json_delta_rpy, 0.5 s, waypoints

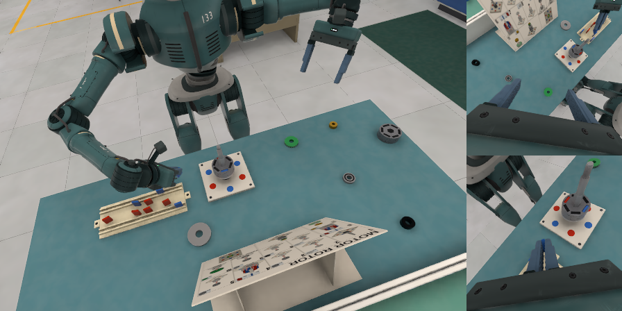R 434 -170 951, -47 44 -77, 68 73 0, 6. L 415 302 1158, 29 -42 -86, -83 -56 0, 90. Base. Camera 935 -53 1591, -61 9 -79, 28 95 -11

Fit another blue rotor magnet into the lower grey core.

{"right": {"position": {"x": -10.7, "y": 99.2, "z": -2.9}, "rotation": {"roll": 0.1, "pitch": -0.1, "yaw": 11.7}, "grip": 0.00}, "base": {"forward": -0.1, "left": 0.0, "turn_left": 0.0}}
